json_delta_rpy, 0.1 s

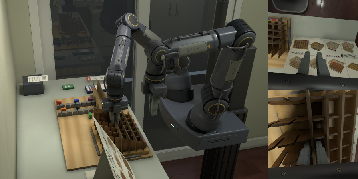R 449 18 103, 0 0 -100, -100 0 0, 13. L 389 332 345, 0 0 -100, 1 100 0, 14. Base. Camera 780 1313 987, -27 -84 -47, -96 29 4

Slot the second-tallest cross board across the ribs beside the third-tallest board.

{"right": {"position": {"x": 0.1, "y": -0.5, "z": 13.0}}}
